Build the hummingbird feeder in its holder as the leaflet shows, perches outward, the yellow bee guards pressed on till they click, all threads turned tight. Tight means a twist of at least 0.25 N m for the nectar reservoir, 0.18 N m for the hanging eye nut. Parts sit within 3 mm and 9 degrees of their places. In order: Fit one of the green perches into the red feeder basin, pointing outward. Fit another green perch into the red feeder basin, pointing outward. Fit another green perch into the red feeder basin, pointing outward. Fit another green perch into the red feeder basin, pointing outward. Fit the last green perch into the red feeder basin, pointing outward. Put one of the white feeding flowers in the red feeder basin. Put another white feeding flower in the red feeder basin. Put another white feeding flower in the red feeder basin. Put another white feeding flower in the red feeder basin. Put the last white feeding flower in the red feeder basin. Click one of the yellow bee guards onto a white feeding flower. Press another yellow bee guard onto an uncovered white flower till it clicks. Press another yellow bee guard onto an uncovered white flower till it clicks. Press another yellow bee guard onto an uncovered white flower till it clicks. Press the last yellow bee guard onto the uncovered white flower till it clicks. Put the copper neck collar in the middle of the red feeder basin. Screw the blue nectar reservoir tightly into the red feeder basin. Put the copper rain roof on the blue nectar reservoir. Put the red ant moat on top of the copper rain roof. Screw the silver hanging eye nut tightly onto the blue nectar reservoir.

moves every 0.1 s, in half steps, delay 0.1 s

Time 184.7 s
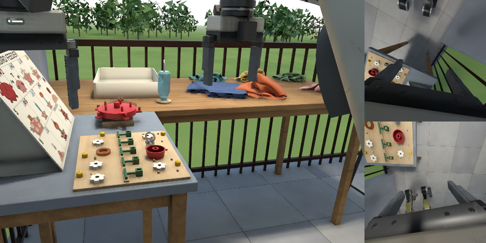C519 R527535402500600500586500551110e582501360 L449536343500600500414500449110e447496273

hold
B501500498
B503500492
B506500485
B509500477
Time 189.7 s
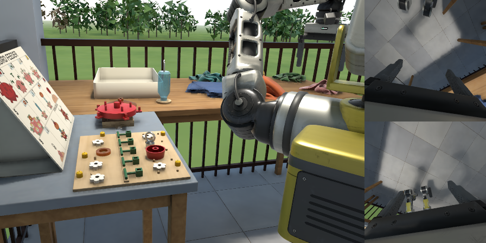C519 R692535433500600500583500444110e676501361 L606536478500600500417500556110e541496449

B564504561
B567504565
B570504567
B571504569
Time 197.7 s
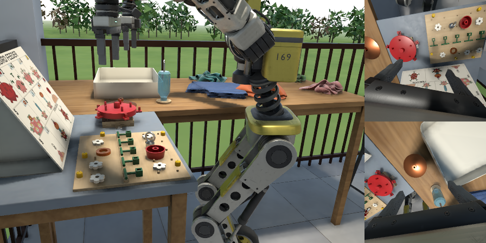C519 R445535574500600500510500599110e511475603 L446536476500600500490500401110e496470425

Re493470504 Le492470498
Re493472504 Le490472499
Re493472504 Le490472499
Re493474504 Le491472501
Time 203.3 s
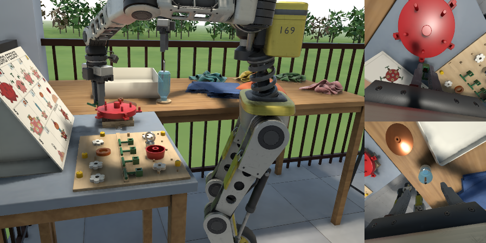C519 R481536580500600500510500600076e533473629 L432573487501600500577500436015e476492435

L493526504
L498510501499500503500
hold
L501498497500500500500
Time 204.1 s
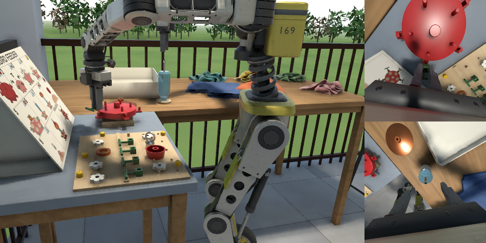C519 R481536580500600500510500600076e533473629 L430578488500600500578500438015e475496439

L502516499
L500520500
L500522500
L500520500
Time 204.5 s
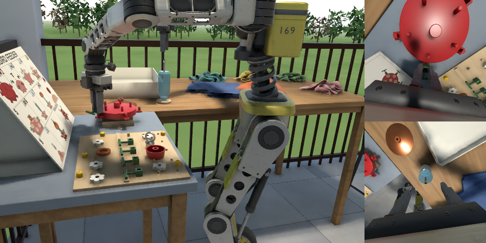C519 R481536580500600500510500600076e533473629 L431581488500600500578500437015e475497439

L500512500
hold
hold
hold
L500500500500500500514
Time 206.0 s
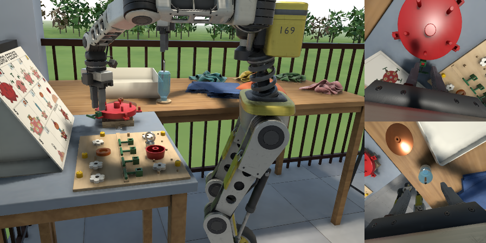C519 R481536580500600500510500600076e533473629 L433576486500600500576500435029e476494435

L566502426499536498500
L572512419499538498500
L574516416500540500500e549490415
L572516417502540499500
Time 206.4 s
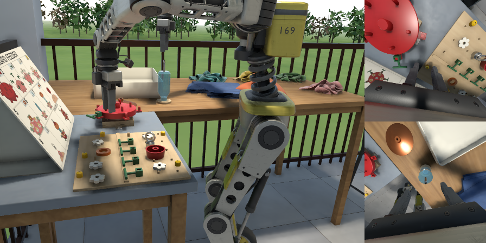C519 R481536580500600500510500600076e533473629 L446575471500600499557500418032e484490416

L569516423501536497500
L556522437499530498500
L542532451499524498500
L525540472499514498500e521528477
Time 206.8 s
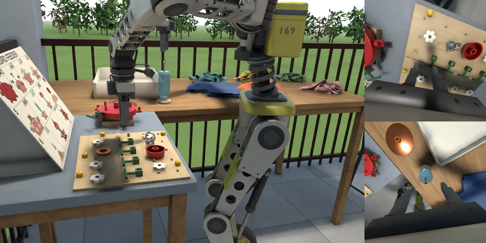C519 R482536580500600500510500600076e533473629 L461578454500600500532500405032e496490400

L511540488e508530490
L502524496
L500508500
hold
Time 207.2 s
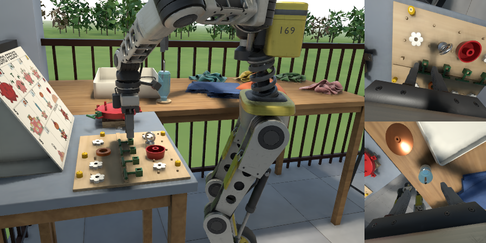C519 R481536580500600500510500600076e533473629 L464586450500600500526500404032e498495398

L500500500
L500502500
L500512500
L500524500500498500500
L501528502
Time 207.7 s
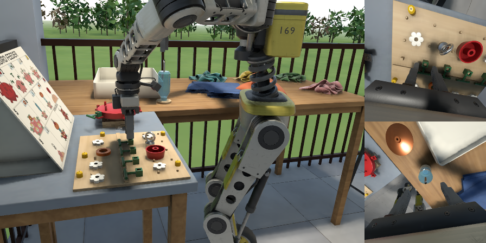C519 R481536580500600500510500600076e533473629 L464587450500600500527500404032e498496398

L501524502500498500500
L500514500
hold
hold
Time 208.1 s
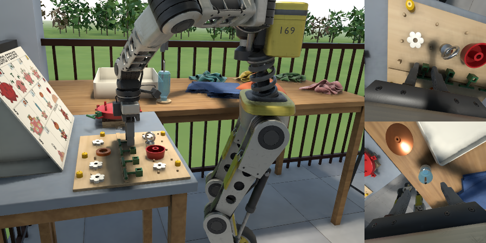C519 R481536580500600500510500600076e533473629 L464592451501600500528500404032e497498399

L500500500500500500468
hold
hold
hold
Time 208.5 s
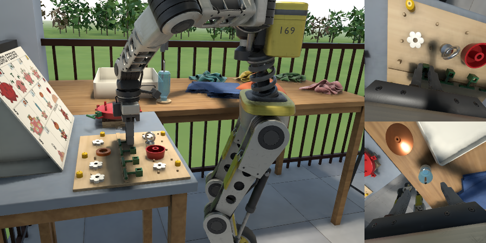C519 R481536580500600500510500600076e533473629 L464592451501600500528500404015e497498399

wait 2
L500476500
L499450503
L492430513500504500500
L483428525500508500500
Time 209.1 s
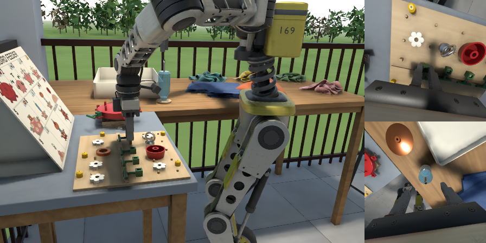C519 R481536580500600500510500600076e533473629 L464587451500600500528500404015e498496398

L466444551500514500500
L453464574500522500500e446480560
L441476589500528500500
L435482598500530500500
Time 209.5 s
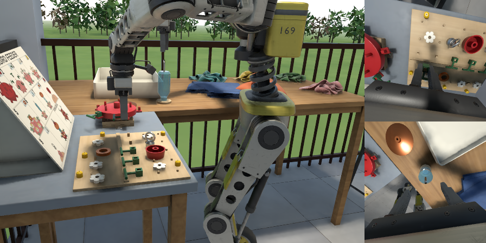C519 R482536580500600500510500600076e533473629 L458575461500600500518500402015e492491404

L434484601500530500500
L434484601501530502500
L434484601501530502500
L434484601501530502500
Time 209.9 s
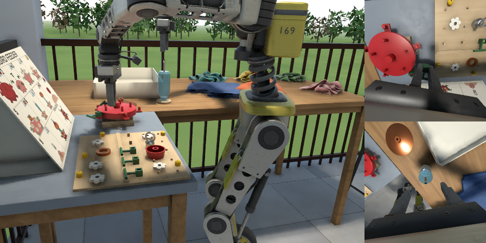C519 R481536580500600500510500600076e533473629 L443571482501600500495500400015e479492425

L435484598501528502500
L438490591499528503500
L448514577499524503500
L460540560498518501500
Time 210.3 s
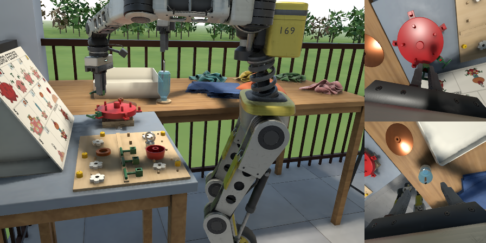C519 R481536580500600500510500600076e533473629 L429568504501600500473500404015e474495450

R500500500 L476552533501510502500
L489548509
L496530498499500503500
L499510498
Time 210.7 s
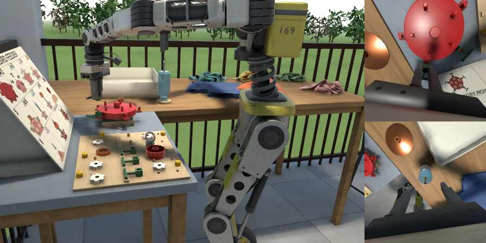C519 R481536580500600500510500600076e533473629 L424577512500600500465500406015e475504465

hold
hold
hold
hold
L499504498500498500500
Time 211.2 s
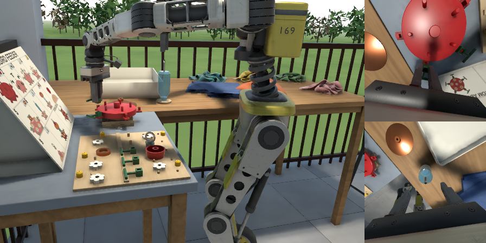C519 R481536580500600500510500600076e534473629 L424578512500600500465500406015e476504465

L499508498
L501516497
L502520499
L500522500
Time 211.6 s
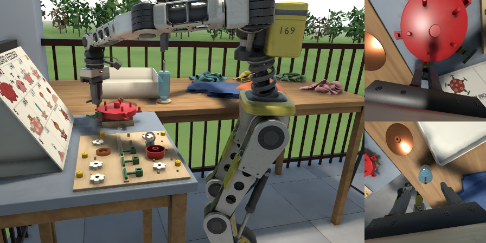C519 R481536580500600500510500600076e534473629 L424580512500600500466500406015e476505465

L500520500
L500512500
hold
hold
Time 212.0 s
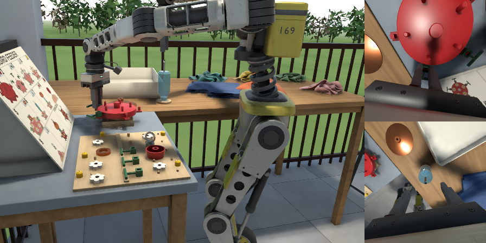C519 R481536580500600500510500600076e534473629 L424583512500600500466500406015e476508466

L500500500500498500514
hold
hold
hold
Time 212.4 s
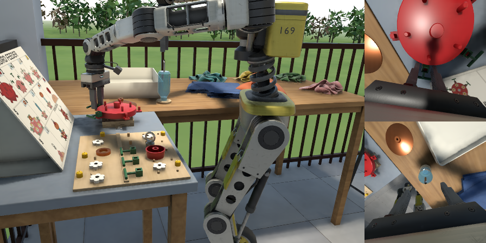C519 R481536580500600500510500600076e534473629 L424584512500600500467500406029e476508466

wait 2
L501478497
L504454492
L516438473500494500500
L529440450499488498503e491444413
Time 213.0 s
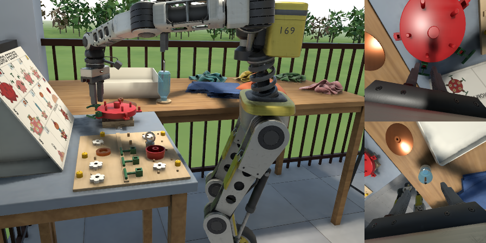C519 R481536580500600500510500600076e534473629 L425577510500600500467500406029e475504463

L540462426500482500500e496450395
L552488411502480499500e507466387
L558504402501478497500e518478385
L558508399501476497500e527482391
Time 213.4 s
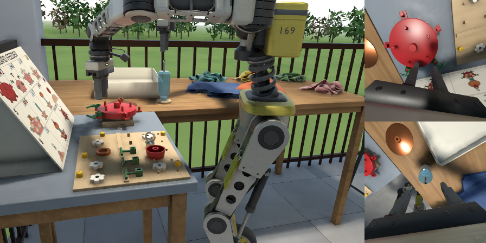C519 R481536580500600500510500600076e534473629 L434571494499600500480500402032e475494442

L560510398499476498500
L560510398499476498500
L558508399500476500500
L559510397500476500500
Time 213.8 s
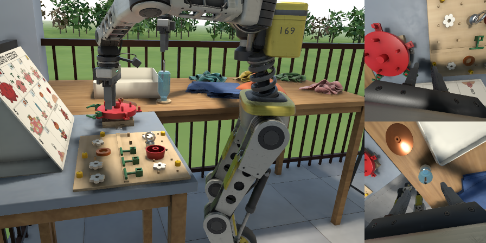C519 R481536580500600500510500600076e534473629 L447572472500600500497500400032e482491419

L560510398499476498500
L559510401501476497500
L556510403499478498500
L550512409499480498500
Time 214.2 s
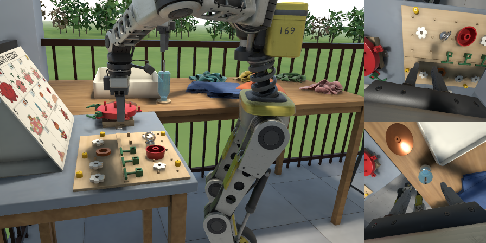C519 R481536580500600500510500600076e534473629 L460574450500600500515500401032e497491399

L543528426499482498500e563508454
L533544445500486500500e543510471
L520548468
L507544486
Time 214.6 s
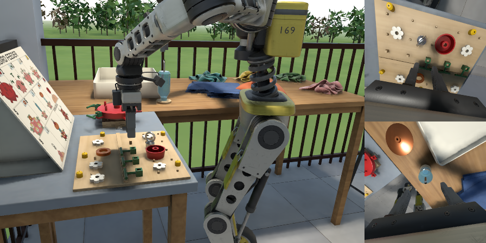C519 R481536580500600500510500600076e534473629 L468581436500600500527500404032e511494388

L501526497
L500508500
L500500500500498500500
L500500500
